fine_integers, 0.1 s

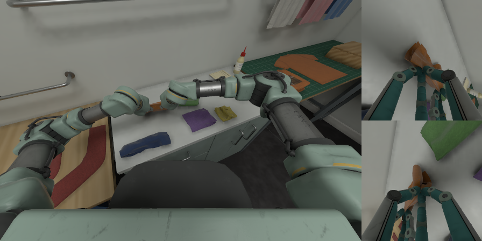R 570 79 500, 56 30 -77, -76 -19 -62, 0, tips 0 -12 147, 6 4 146, -4 2 147. L 544 178 498, 63 -1 -78, 76 19 62, 0, tips 0 11 147, 5 -4 147, -5 -4 148. Base. Head 0 52. Camera 102 1 952, 62 0 -79, 0 -100 0
57024,7918,49978,-20071,14777,-3828,0,0,-1159,14660,575,418,14593,-428,247,14682,54438,17801,49830,16232,19680,5625,0,0,1113,14732,507,-395,14714,-521,-363,14813,0,0,0,-23,9019

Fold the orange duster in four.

55639,7494,48443,-20373,15088,-3433,1099,0,499,13739,-1387,-770,13129,1657,-951,13103,52989,17401,48314,16422,20071,5187,1564,0,-809,13656,-1673,919,13036,1820,1018,12974,-9,-21,2,-26,9019
